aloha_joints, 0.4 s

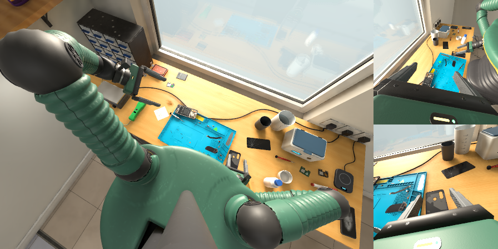R joints 59 101 5 144 136 93 -56, 310 -199 51, 82 6 -57, 8 -100 0, 82. L joints 48 17 -3 122 46 77 20, 370 282 373, 31 -72 -62, -95 -21 -22, 110. Torso joints 709. Camera 83 23 920, 33 15 -93, 41 -91 0
[0.840, 0.303, -0.044, 2.122, 0.810, 1.349, 0.345, 1.00, 1.021, 1.765, 0.084, 2.506, 2.381, 1.632, -0.981, 0.75, 0.709]

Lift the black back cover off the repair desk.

[0.839, 0.306, -0.043, 2.121, 0.812, 1.347, 0.344, 1.00, 1.153, 1.925, -0.116, 2.450, 2.177, 1.714, -1.049, 0.75, 0.710]
